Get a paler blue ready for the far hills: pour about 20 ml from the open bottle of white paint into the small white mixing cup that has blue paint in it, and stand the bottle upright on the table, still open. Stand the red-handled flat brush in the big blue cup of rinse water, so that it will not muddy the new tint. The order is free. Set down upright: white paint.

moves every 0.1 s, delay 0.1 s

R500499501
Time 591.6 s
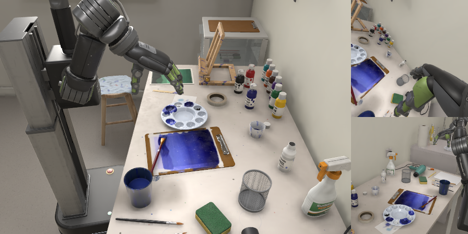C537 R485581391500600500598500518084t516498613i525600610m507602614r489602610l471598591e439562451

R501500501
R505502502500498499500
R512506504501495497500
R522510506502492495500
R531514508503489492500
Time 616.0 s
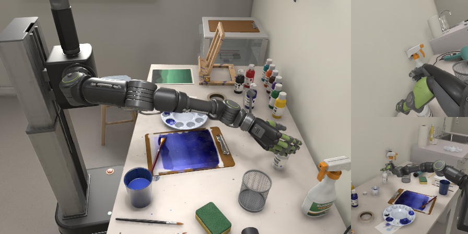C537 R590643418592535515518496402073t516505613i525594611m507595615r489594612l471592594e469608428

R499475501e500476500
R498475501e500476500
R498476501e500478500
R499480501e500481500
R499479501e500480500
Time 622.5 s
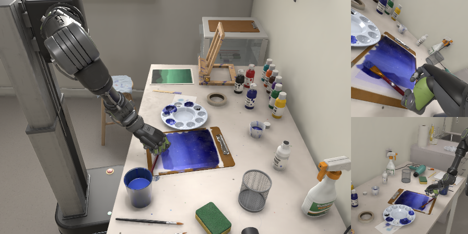C537 R478670428500600500598500478014t519530597i520571597m506550571r488547564l474544558e439558395

hold
hold
hold
hold
R501500501
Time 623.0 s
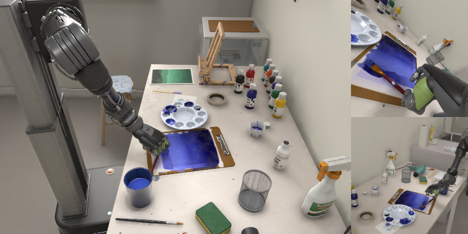C537 R478670428500600500598500478014t519530597i520571597m506550571r488547564l474544558e439558395

hold
hold
hold
R500502500
R500506499500499500500
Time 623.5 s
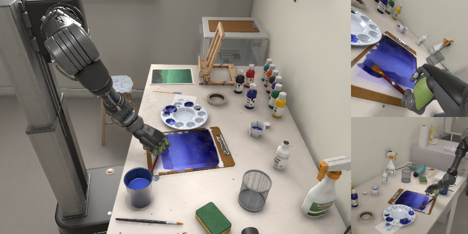C537 R478671428500600500598500478014t519530597i520571597m506550571r488547564l474544558e438559395

R500512498500498500500
R499516497500498500500
R499517498
R500516499500499500500e475527491
R500514500e469528491
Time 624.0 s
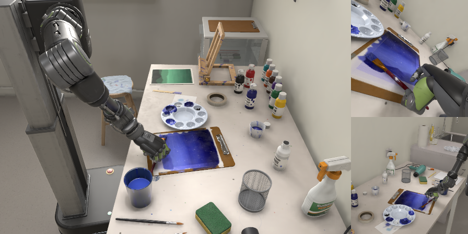C537 R478679427500600500598500481014t519530597i520571597m506550571r488547564l474544558e431569391

R499511500e469526494
R499507500e475519496
R500504501e484513499
R500502500
hold
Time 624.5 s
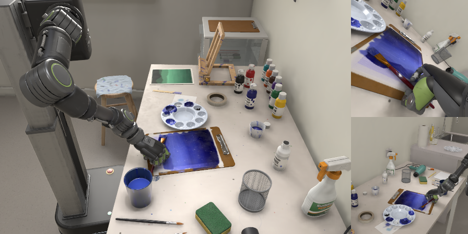C537 R478682426500600500598500481014t519530597i521571597m506550571r488547564l474544558e421577390

Rt500499501
hold
hold
Rt500504501i500496500m501500500
hold
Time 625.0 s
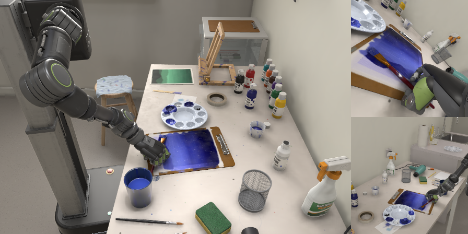C537 R478682426500600500598500481014t519530596i521570597m506550571r488547564l474544558e421577390

Ri501496500
R500502500499500500500t500503501i501496500
Ri501496500
Ri500495499
Rt500502501i500495499
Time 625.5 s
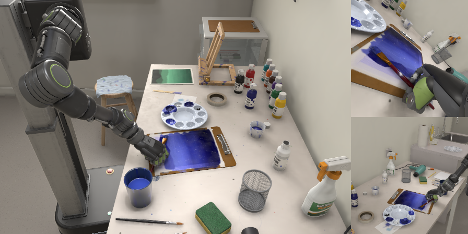C537 R478682426500600500598500481005t519535596i522563597m507550571r488547564l474544558e421578390

Ri501495499
Rt500497501i500499500
Rt500499500i500499499m500500499r500500499l500500499
Rt500502499i500497498m500499497r500500498l501500498
Rt501504499i501496498
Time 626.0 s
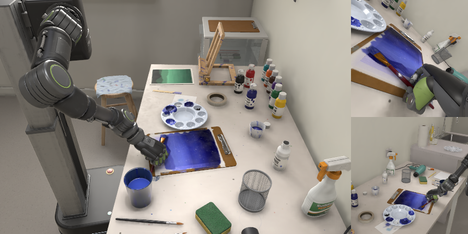C537 R478682426500600500598500481003t519536595i522560596m507550570r488547563l474544558e420578390

Rt500504499m500500497r500500498l501500498
R500500500t501505499i501496498m500500497r500500498l501500498
Rt500505499r500500498
Rm500500497r500500498l500500498
Rr500500498l500500498
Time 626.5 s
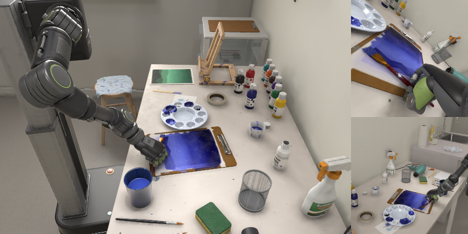C537 R478682426500600500598500481001t519537595i522560596m507550565r488547560l475544555e421578390

Rm500500498r500500498l500500498
R500498500i501495498m500500498r500500498l500500498
R500495500
R500489500t501505499m500500498r500500498e537471505
R500484500499500501500e546461513
